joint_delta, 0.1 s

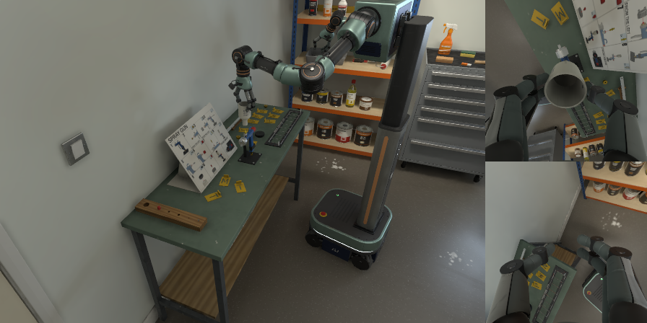R joints 8 39 122 27 -97 161, 514 -389 369, 48 -17 -86, -74 -60 -29, 33, tips 0 -26 145, 12 25 147, -12 24 147. L joints 12 61 90 61 -102 166, 446 546 341, 0 0 -100, 97 -24 0, 50, tips 0 34 145, 12 -33 146, -12 -33 147. Torso joints 900. Base. Camera -381 1655 979, 50 -65 -57, -81 -59 -3

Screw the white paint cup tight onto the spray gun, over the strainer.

R500500500500500500501t500500500i500500500m500500499 L496492494491508495485t500489498i500508499m500509499 B500500500
